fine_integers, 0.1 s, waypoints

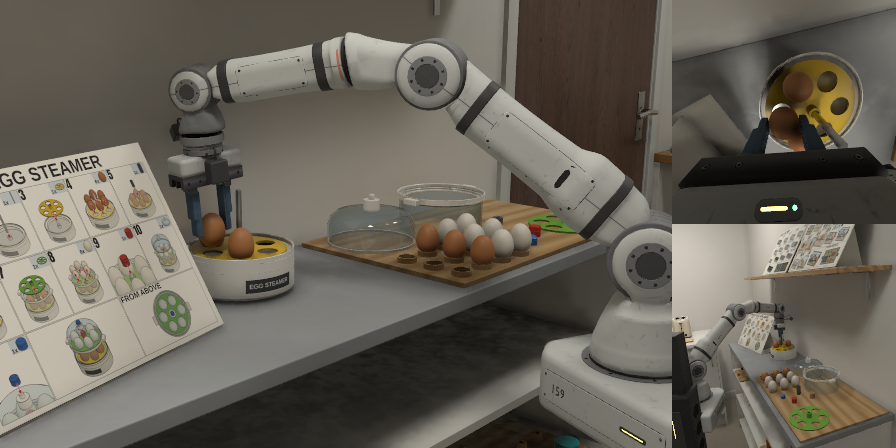R 566 -448 117, -9 -2 -100, -96 -25 9, 42. Base. Camera 998 974 477, -41 -88 -24, -91 42 0
56551,-44791,11677,24315,-18759,-847,4248,0,0,0

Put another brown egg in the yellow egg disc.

56616,-44720,10139,24320,-18748,-860,3768,50,-3,-4
